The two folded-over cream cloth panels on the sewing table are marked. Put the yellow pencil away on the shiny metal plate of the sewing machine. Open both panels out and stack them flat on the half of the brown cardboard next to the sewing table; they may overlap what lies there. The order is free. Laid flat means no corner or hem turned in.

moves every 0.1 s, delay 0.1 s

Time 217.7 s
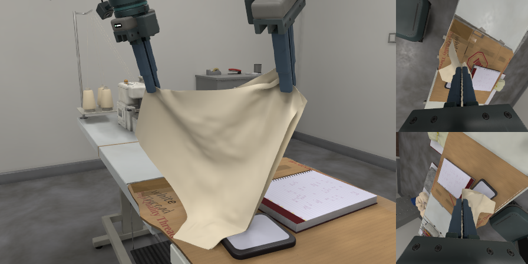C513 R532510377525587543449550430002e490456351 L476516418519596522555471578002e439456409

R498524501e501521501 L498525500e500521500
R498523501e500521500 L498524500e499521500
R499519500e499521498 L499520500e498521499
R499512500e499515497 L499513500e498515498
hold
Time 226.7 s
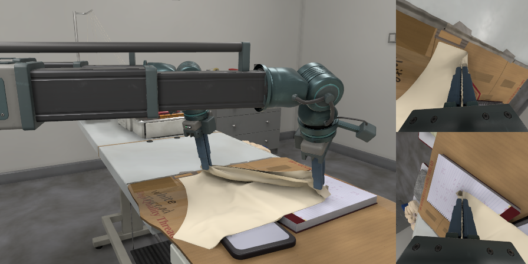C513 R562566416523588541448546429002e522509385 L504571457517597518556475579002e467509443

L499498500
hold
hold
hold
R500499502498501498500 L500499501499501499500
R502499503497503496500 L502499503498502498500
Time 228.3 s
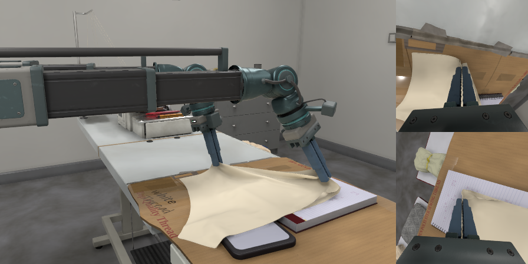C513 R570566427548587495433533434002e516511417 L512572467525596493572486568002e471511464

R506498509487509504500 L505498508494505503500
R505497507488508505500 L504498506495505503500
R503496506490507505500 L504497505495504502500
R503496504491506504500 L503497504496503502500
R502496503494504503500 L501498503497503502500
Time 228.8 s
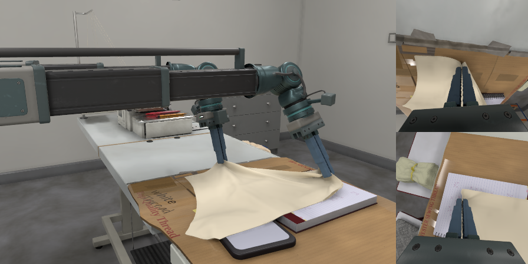C513 R573566431539587468421514441002e526511437 L515572471519596480578497563002e478511475

R501497502496503502500 L501498502
R500497501 L500498501499501501500
hold
L499498500500500500500
hold
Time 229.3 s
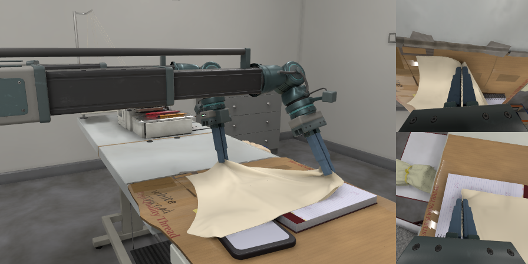C513 R574565432535586462418508443002e530511442 L516571472517596478580500561002e481511478

hold
hold
L500498499
hold
L500498499
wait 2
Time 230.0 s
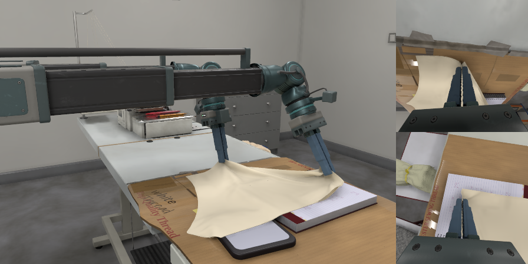C513 R574565432535586462418508443002e530511442 L516571472517596478579500561002e481511477

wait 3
R499499500 L499499500
R499500500 L499500500
R499501500 L500501500
R499501499 L500502500
R499502499 L499502500
R500502500 L499502500
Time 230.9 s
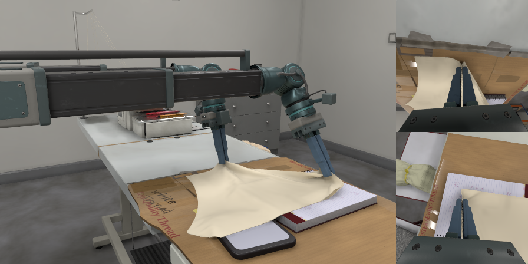C513 R574566432535586462418508443002e530512442 L516573472517596478579500561002e481512477

R500502500 L499502500
R499502500 L499503500
R499503500 L499503499
R499503500 L499503499
R499502499500500501500 L499502500
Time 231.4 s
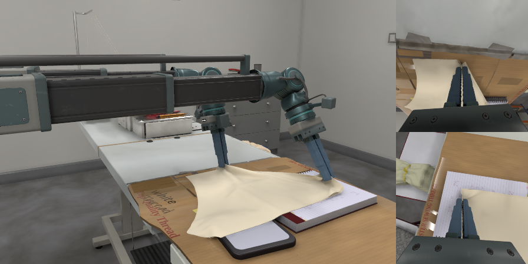C513 R574569432535586462418509443002e530515442 L516575472517596478579500561002e481515477

R499502499 L499502500
R499502500 L499502500
R499501500 L500502500
R499498500 L499498500
hold
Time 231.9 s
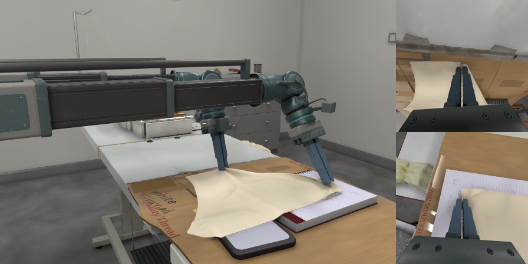C513 R574571432535586462418508443002e530517442 L516577472517596478579500561002e481517478

hold
hold
hold
R499497499499500500500 L500499499501500501500
R499497499498501501512 L500500500503500502500
R499496500496502503500 L499500500503500502500
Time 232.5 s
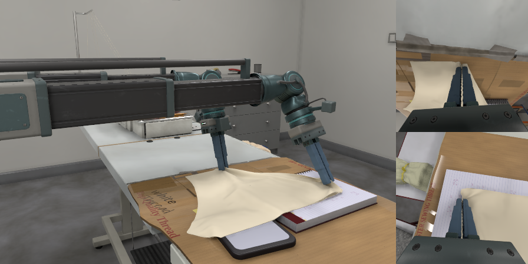C513 R574571432535586462418508443002e530517442 L516577472517596478579500561002e481517477

R500496500494502504526 L499499500502500501511
R502497501496501503500 L499499500501500501500
R503498503499500501528 L500499500501500501519
R504498504 L501499501
R506499504500500500515 L502499501500500500515
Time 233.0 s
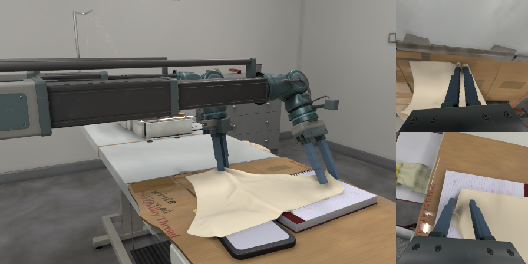C513 R575570433530585456417500444041e534517446 L516578472515597482579500561015e483517476

R506499504 L503499502
R506499504500500500507 L503499503500500500508
R506499504 L504499504
R505498504 L504499503
R505498504 L505499504
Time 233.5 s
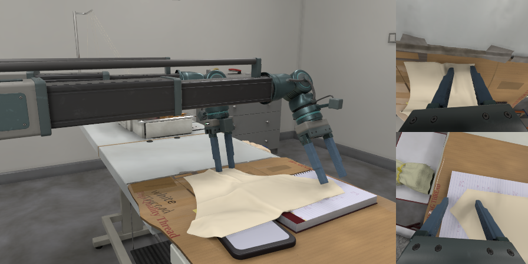C513 R578570435530585456417500444062e538517449 L517578473514597481579500561037e485517477

R504499503 L505499504
R503499502 L504499503
R502499501 L504498503
L503498503500500499500
hold
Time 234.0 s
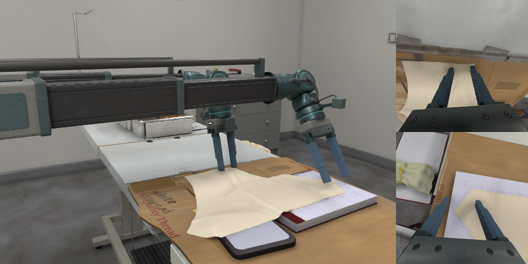C513 R580570436530585456417500444062e540517450 L519578475514597481579500561037e487517478

R499498500
hold
hold
R500495500 L500496500
R500490500e501492501 L500490500e501492501
R499484500e501486501 L499484500e501486501
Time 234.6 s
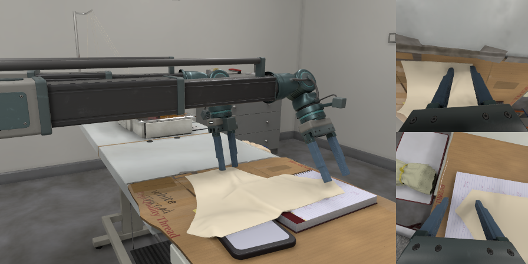C513 R581569436530585456417500444062e540516450 L520577475514597481579500561038e487516478

R498478500e500482501 L499478500e500482501
R499473500e500479502 L499474500e500479502
R499469500e499478504 L499469500e499478503
R499470500e500478503 L499470500e499478503
R499471499e501479502 L500470500e501479502
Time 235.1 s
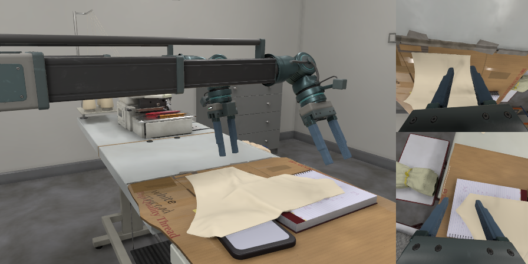C513 R580557437531584455417500444062e540506451 L520566475515597480579500561038e486506479

R500473499e501479501 L500471499e501479501
R500472499e501479501 L499470499e501479501
R500472500e501479501 L499470499e501479501
R499472500e501479501 L499471500e501479501
R499472500e500479501 L499470500e501479501
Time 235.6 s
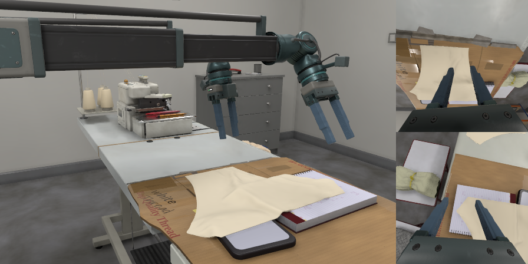C513 R581545436531584455417500444062e540493451 L520553475516597480579500561038e486493479

R499472499e501478501 L499471500e501478501
R499472500e501479501 L499471500e501479501
R499472500e501479501 L500470500e501479501
R499472500e501479501 L500471499e501479501
R499473499e501479501 L499471499e501479501
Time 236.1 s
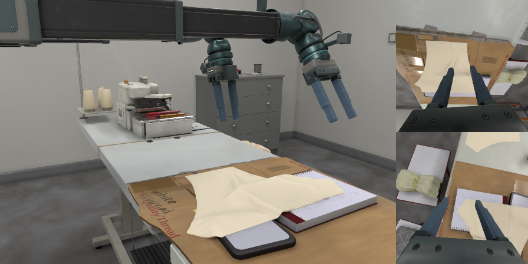C513 R581532437531584455417500444062e540481451 L520541475516597480579500561038e486481479

R499474499e502479500 L499473500e501479500
R499478499e503479498 L499476500e503479499
R499484500e503484499 L499482499e503484499
R499491500e502493500 L499491499e502493500
hold
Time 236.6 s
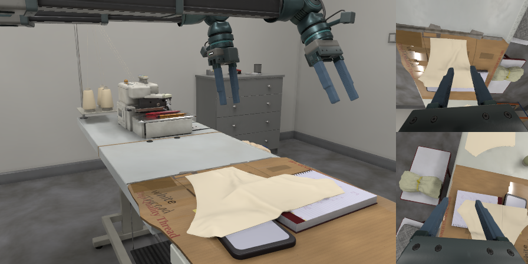C513 R581523436530585456417500444062e540469450 L520530475515597481579500561038e486469478

hold
L499498500
hold
hold
hold
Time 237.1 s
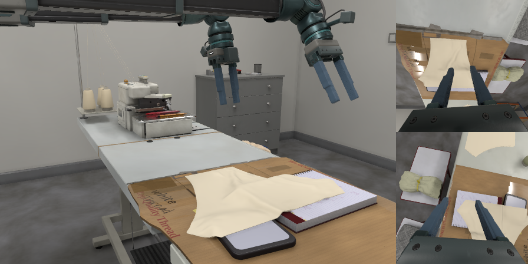C513 R581523436530585456417500444062e540469450 L520530475515597481579500561038e486469478

hold
hold
hold
hold
hold
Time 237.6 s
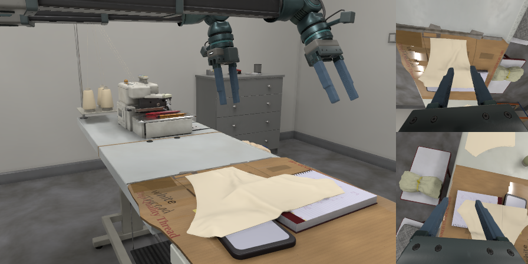C513 R581523436530585456417500444062e540469450 L520530475515597481579500561038e486469478

done
